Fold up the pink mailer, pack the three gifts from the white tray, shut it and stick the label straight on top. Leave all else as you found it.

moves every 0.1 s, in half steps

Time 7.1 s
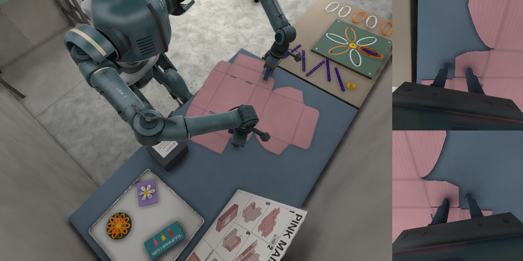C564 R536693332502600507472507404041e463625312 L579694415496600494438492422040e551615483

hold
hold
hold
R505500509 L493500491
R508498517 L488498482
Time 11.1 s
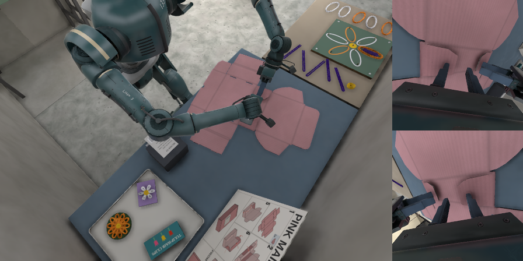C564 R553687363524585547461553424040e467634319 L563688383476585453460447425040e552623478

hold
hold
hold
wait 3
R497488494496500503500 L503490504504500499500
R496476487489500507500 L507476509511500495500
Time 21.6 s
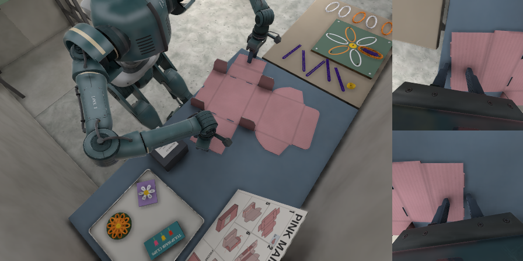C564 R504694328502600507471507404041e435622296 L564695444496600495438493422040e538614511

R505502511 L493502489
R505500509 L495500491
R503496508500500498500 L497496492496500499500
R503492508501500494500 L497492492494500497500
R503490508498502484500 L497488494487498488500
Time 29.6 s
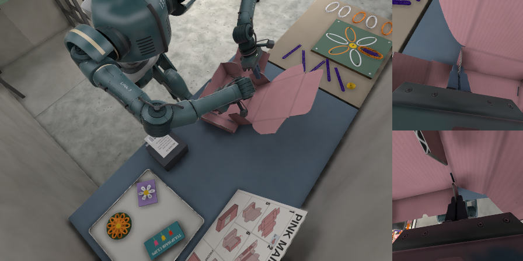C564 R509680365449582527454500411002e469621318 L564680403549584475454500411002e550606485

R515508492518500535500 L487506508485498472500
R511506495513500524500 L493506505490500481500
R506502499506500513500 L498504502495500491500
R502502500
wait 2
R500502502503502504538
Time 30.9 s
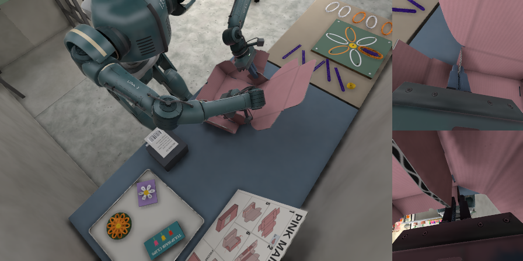C564 R511681365439572532454501411015e474627325 L562680404558576470454500411002e550610486

hold
hold
hold
hold
hold
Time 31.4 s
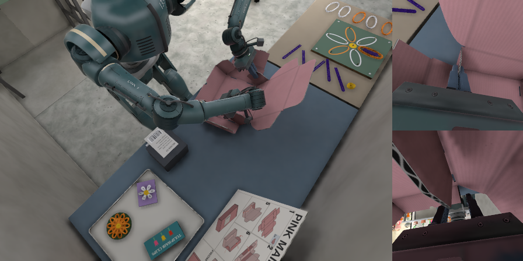C564 R511681365438571533454501411040e475627326 L562680404558575470454500411002e550610486

R505496495495500495500
R515480490486500480500
R531462482482500469500
R546448472482500465500
R559452463484500468500
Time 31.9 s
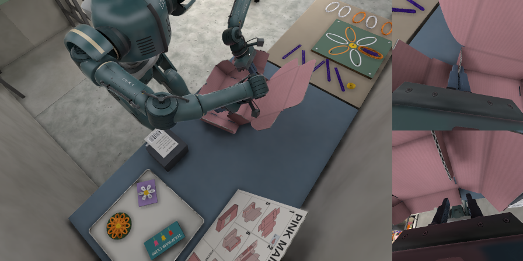C564 R519672360456587522454500411040e473618322 L562680403558575470454500411002e550610486

R572468459484502468500
R578488460482500467500
R582500460482500467500
R564504470487500474500
R530502484494500487500
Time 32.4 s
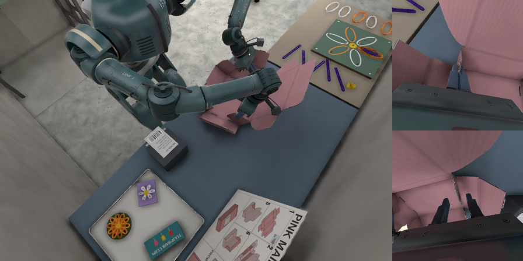C564 R537669350481598510454500411040e475612325 L562680403558576470454500411002e550610487

hold
R500502500
hold
R498514502
R498532504500498500500
R496542503500498500485
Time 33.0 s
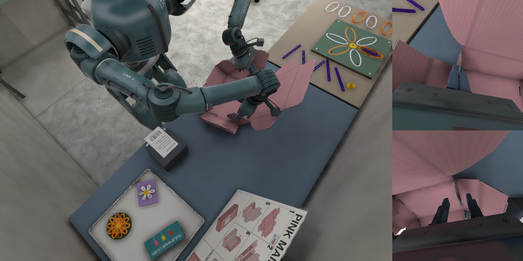C564 R537673350481598509454500411040e475614325 L562680403558575470454500411002e550610487

R493542505e495514495
R494532501e497508496
R496518499
R498510500500500500475
hold
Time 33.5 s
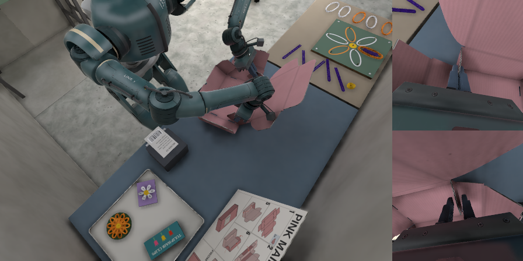C564 R536680351481598509455500411016e475616325 L562680403558576470454500411002e550610486

hold
R500500500
hold
hold
L502504500500500500528
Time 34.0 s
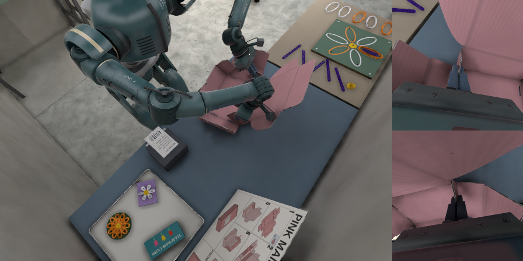C564 R536680351481598509455500411002e475616325 L562680403558576469454500411002e550610486

hold
hold
hold
hold
hold
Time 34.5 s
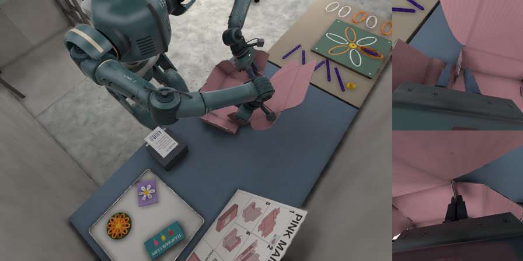C564 R536680351481598510454500411002e475616325 L562681403558576469454500411030e550610486

L489484505503500504500
L472458513506498513500
R498500502499498496500 L462446515510506513487e490460517
R496502501495498491500 L458452515515524510500
R494504501492500485500 L456464514519540507500
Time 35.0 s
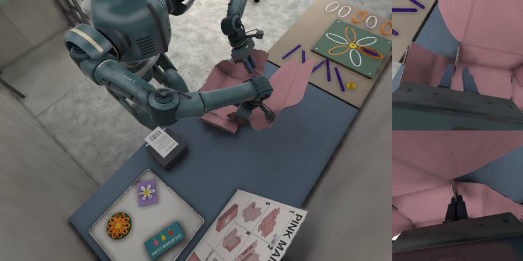C564 R536680351483598508455500411002e474616323 L555671406550582472447503415019e548603490

R492506503489500478500 L454470516523552507500
R489506505487500474500 L453476520527558510500
R487508504485500472500 L452486526527560510500
R487510506483500472500 L450496528527560508500e487488527
R487510506483500472500 L450504530527560508500e490488517
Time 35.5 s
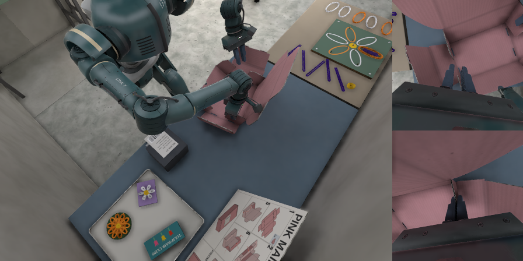C564 R533682353507600496455500411002e466612315 L542666413528592472412513455017e544599499

R489510507485500472500 L452506530527560508500e493490509
R491510505487500474500 L452508532527560508500e497494506
R494510503490500481500 L456508531527560510500e501494496
R496510501 L462508525527562510500e505490489
L471506519527562508500e510484473
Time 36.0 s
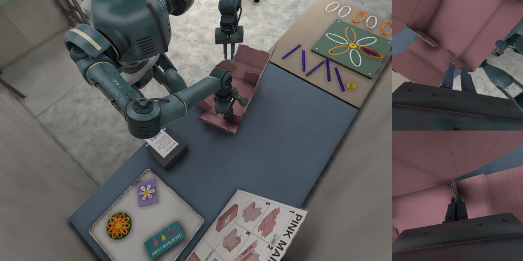C564 R530684354527595486455500411002e463611312 L530668421508599486401510513017e543597499

R500506500 L478504513525560507500
L487502508519546507500
L496502503510522503500
L500500500
hold
L502500500500500500500
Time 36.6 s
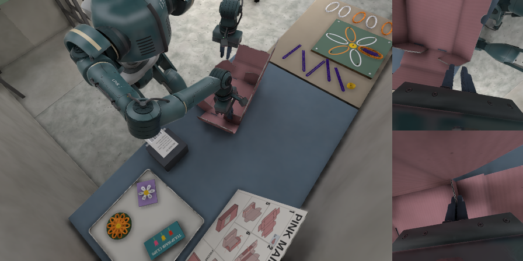C564 R530684354527595486455500411002e463611312 L526668423502600499411502545017e545595494

hold
hold
L500512500
L500524502500502500500
L500524502
L502518500
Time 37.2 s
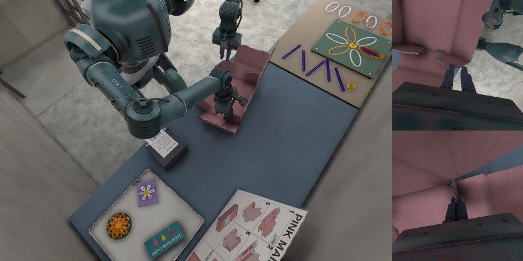C564 R530684354527595486455500411002e463611312 L526672423502600499411502546017e545596493

L509512495
L517512492
L528514487
L535516482
L541522477e509500475
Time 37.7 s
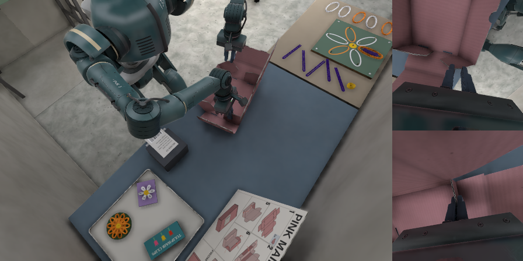C564 R530684354527595486455500411002e463611312 L532672420503600498411503546017e546597492

L543526475502500502512
L539524479
L535520480502500502525
L533522480
L531524482500498500519
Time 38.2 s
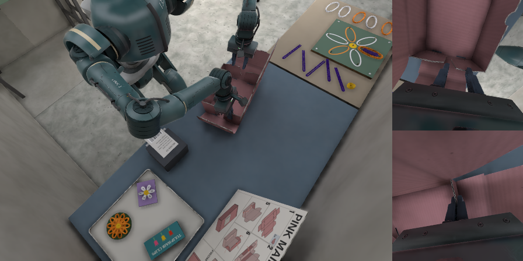C564 R530684354527595486455500411002e463611312 L543674414502600499411502546042e548597485

L530524486
L526526487500500500500
L519526490
L511524495
L504520499
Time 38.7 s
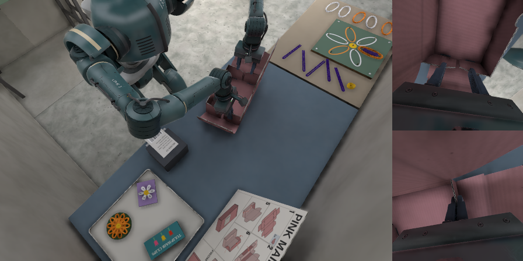C564 R530684354527595486455500411002e463611312 L549677410501600499411502546053e550599482

hold
hold
hold
R500506500500500502523
hold
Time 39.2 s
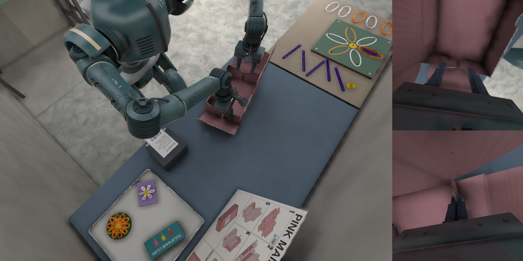C564 R530684354527595486455500411005e463611312 L549677410502600499411502546053e550599482

hold
R502502500
R502500500
R498470502502500500500
R494426503
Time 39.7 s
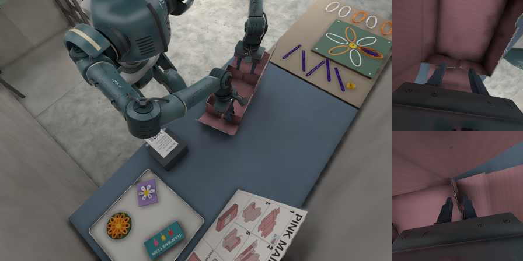C564 R530682354527595486455500411025e463610312 L549677410502600499411502546053e550599482

R488400500508498501500
R483396494516498502531
R472418470522498501500
R460446438524498501500
R452472415526496503500
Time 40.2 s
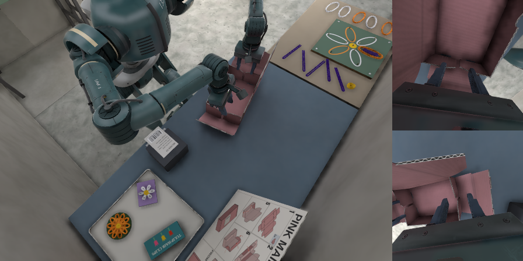C564 R523659348527596501456513411049e448602303 L549677410502600499411502546053e550599482

R449488407524496503500e399518455
R449498407524498501500e402520465
R451502409524498501500
R463530429524498501500
R479568461522496503500
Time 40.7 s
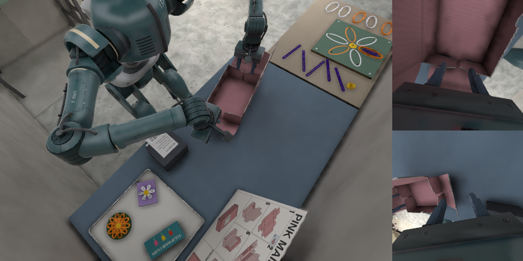C564 R509659324525594524459533415056e422609293 L549677410502600499411502546053e550599482

R495586489522496503500
R507580509524498503500
R508562513520498501500
R507544511516498500500
R505524507510500501500
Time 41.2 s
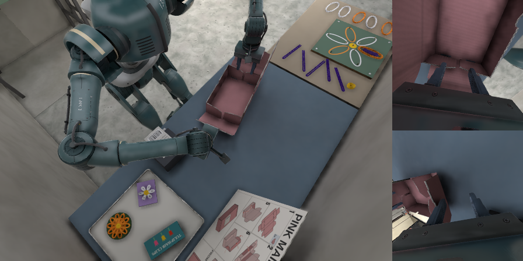C564 R509677325523587543460549422056e423620293 L549677410502600499411502546053e550599482

hold
R502502500500500500500
hold
hold
R509504507502500500500
R518504520506500497500
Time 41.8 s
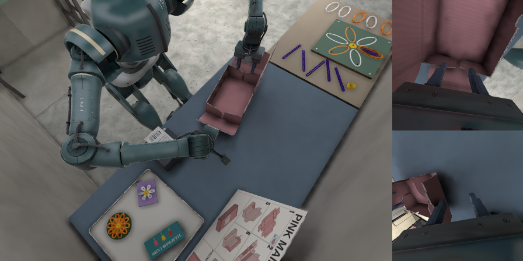C564 R510678326523586545461550423056e423621294 L549677410502600499411503546053e550599482

R527486540511500495500e516496502
R533458557513500494500 Le501498494
R541452574513500494500
R544460580513500494500
R545480588513500494500
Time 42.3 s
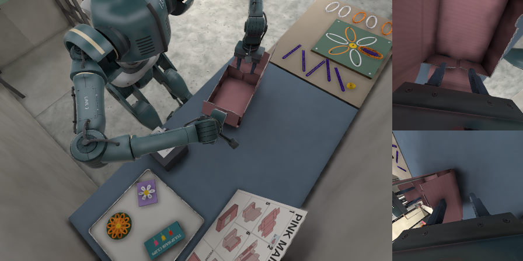C564 R519670342528579554464561429056e431620295 L549677410502600499411503546053e550598481

R549496591515500494500
R541514576513500494500
R530530552509500495500
R516536530494500503500
R508538515472500515489
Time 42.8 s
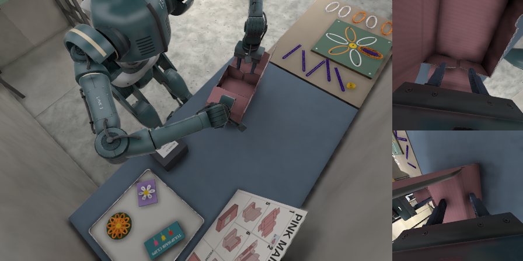C564 R528674359530575559466566433056e442624299 L549677410502600499411503546053e549598481

R503536506446506515500
R501534504427514507481
R500536502422516496500
R500532500431512487490
R497528494442508480490
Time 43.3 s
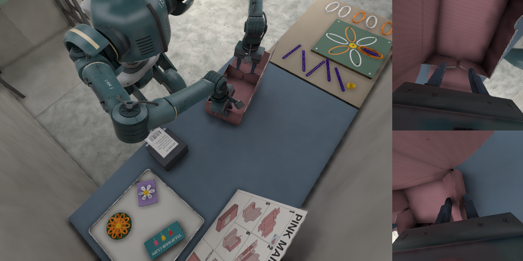C564 R528681358532595500455516412028e458606309 L549677410503600499411503546053e550598481

R495524491454504480493
R495524489468502482500
R494536485480502485494
R494544485489502493500e509516505
R494550485
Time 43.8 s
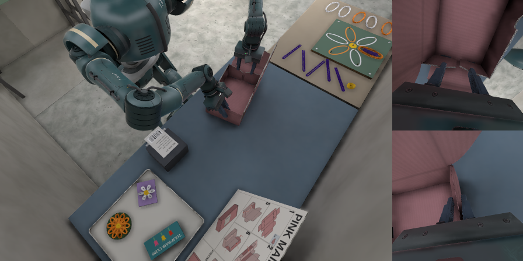C564 R527684357549584475454500411018e465604315 L549677410503600498411503546053e550598481

R494552485499502506500
R494552485
R494544487
R494534487499502506491
hold
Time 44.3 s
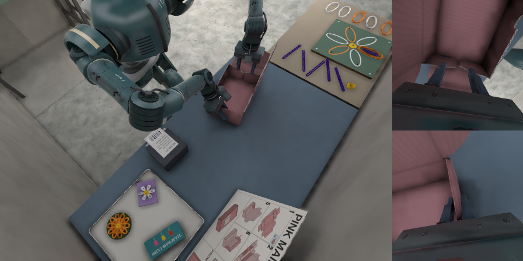C564 R527689357547584475454500411016e466607315 L549677410502600498411503546053e550598481

hold
R495528489498500502500
R497528490498500502496
R497528490498500502497
hold
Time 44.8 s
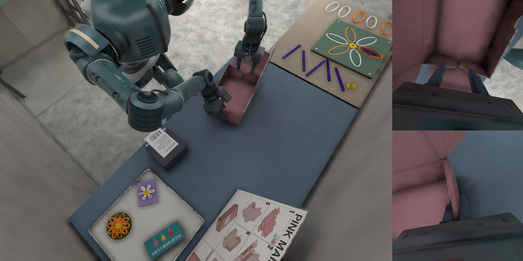C564 R527689357546585475453500411009e465607314 L549677410503600499411503546053e549598481

hold
R497526492496500499497
hold
hold
hold
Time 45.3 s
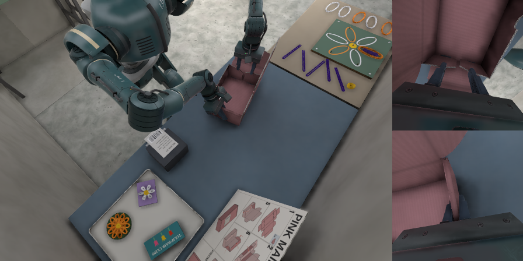C564 R526689356546585475454499411008e465607315 L549677410503600499411503546053e549598481

R501530496498502500518
R501532496496502499500
R499532494492506503500
R497526490485508504500
R499526490
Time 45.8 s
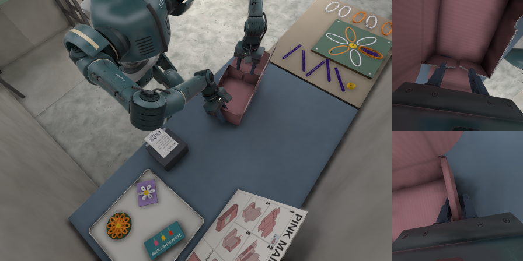C564 R526690356543586472452495412026e467607316 L549677410503600499411503546053e549598481

R501524494492504499500
hold
hold
R502534496
R502544496
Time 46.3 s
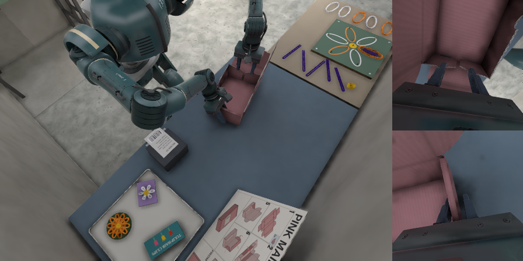C564 R526691356542586471452494413026e467607316 L549677410503600499411503546053e549598481

R502544496
hold
R503542494
hold
R503538494493504495490
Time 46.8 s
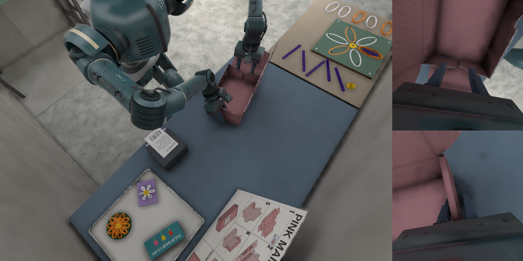C564 R526691356541587472452495412026e467608316 L549677410503600499411503546053e550598481

R504522497497500492500
R506506499499496490484
R505504495495500491500
R503504492
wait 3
R505506493
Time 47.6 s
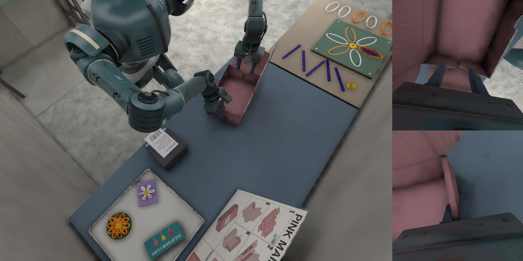C564 R526690357544587477454499411009e465607314 L549677410502600499411503546053e549598482

R505512493
R503518492
hold
R503520492495502493500
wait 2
R505522495493502493517
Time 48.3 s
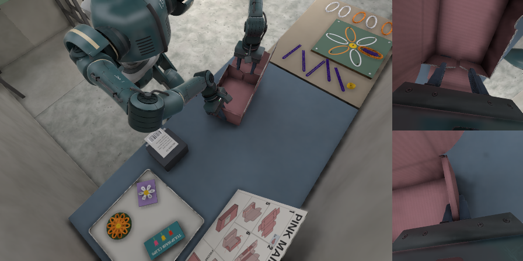C564 R526690357544587477454499411010e465607314 L549677410503600499411503546053e549598481

R505524495
R503522492488506496500
R500524488486508502500
R501524490488506500500
hold
